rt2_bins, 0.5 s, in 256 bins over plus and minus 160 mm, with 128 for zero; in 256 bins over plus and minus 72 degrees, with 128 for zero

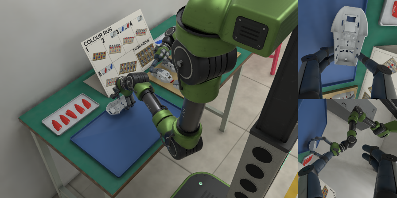R 514 -156 149, -44 88 18, -43 -39 81, 73, tips 0 -46 146, 12 45 147, -12 45 147. L 546 60 37, 20 -5 -98, 98 -7 21, 47, tips 0 31 144, 12 -34 146, -12 -33 146. Base. Camera -189 753 1050, 45 -55 -70, -77 -64 0

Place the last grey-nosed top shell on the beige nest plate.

0 128 128 128 128 128 128 105 128 128 128 128 128 128 128 128 128 127 128 169 127 129 128 191 128 129 128 128 126 129 128 125 130 128 128 128
